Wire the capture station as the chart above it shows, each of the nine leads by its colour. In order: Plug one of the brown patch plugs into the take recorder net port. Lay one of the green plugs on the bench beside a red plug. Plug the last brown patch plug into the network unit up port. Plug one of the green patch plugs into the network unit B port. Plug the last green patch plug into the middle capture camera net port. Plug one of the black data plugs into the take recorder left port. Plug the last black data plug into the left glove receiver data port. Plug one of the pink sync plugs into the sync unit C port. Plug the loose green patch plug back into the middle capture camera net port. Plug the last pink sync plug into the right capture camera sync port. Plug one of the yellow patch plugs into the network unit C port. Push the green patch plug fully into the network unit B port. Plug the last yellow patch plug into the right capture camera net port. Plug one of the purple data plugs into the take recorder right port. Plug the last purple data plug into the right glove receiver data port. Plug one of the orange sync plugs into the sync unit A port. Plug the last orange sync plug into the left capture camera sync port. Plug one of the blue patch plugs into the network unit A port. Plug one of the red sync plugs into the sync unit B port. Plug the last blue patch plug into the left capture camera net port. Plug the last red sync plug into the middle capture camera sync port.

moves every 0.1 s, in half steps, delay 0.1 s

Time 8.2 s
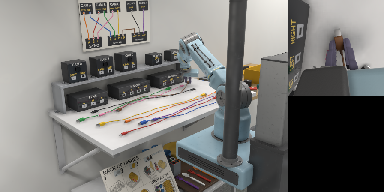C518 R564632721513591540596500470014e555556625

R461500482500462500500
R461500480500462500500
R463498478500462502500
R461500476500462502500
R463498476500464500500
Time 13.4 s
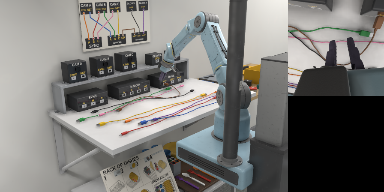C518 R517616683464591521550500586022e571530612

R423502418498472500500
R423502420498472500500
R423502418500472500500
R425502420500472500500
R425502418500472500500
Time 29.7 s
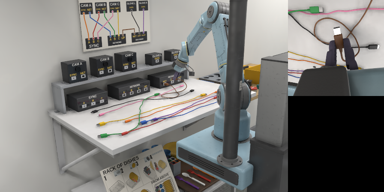C518 R536615673465591524557500582014e584519601

R402546510500522500500
R402546510500522500500
R406544510502520500500
R414538507502518500500
R428532510500516500500
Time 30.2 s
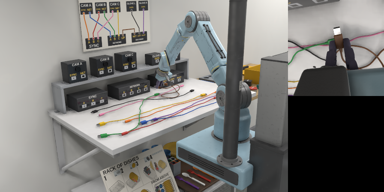C518 R511627676471591531573500569014e559528606

R449524513500510500500
R475512512
R490504507
hold
hold
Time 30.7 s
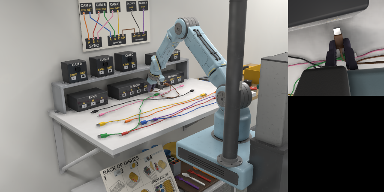C518 R501631679473591532577500564014e547534607

hold
hold
hold
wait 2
R498500502
R496500504
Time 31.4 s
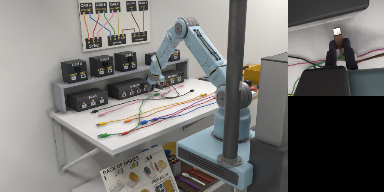C518 R501631679473591532577500564014e547534607

R494502504
R494502504
R494500506
R494500508
R494500508
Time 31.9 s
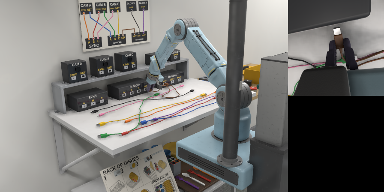C518 R500632680473591532577500564014e546536607

R494500506
R494500506
R492500508
R492500508
R493500510
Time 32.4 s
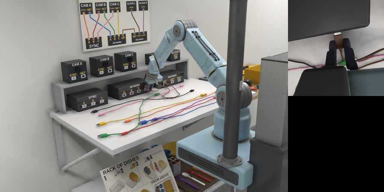C518 R499631682473591532577500564014e545537608

R493500510
R491502513
R489502515
R489502515
hold
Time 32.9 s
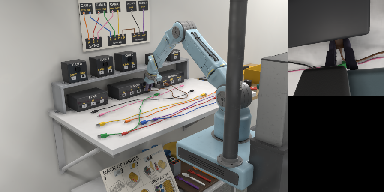C518 R497631683473591532577500564014e544539609

R493502510
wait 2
R494502506
R498502504502500500510
R498502504502500500507
hold
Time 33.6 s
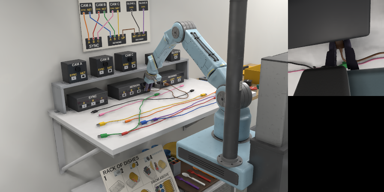C518 R497631684473591532577500564019e544539609

hold
R502496500
R502482496500502500500
R504466492500508500500
R507466490500518500500
R511478489500528500500
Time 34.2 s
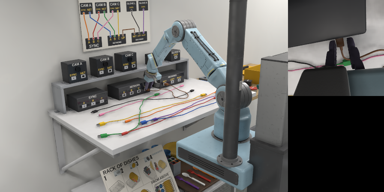C518 R497628683474591533578500562022e543536607

R511482489500534500500
R513482487500538500500
R513480487502538500500
R515482487500538498500
R513482487500538498500
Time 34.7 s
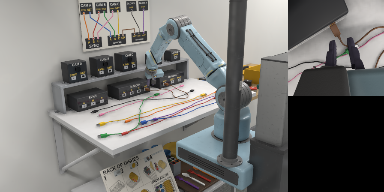C518 R501622680485590540594500534022e536532596

R513482487500538500500
R515482487500538500500
R515486489500538498500e460508464
R512494491500538498500e458516470
R510502493500538500500e461522478
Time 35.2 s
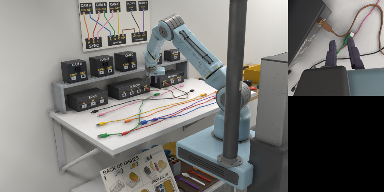C518 R505617676500591542600500499022e526532586

R512512497500538500500e463528486
R510518497500538498500
R508522500500536498500
R510522499500538500500
R510522499500538500500
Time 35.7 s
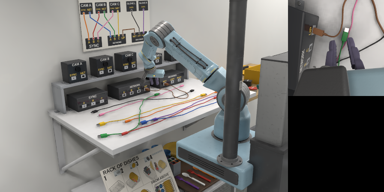C518 R508621675516591539593500463022e516539583

R510522497500536500500
R508524498500534500500
R506522498500532498500
R504522500500524498500
R502518500500516500500
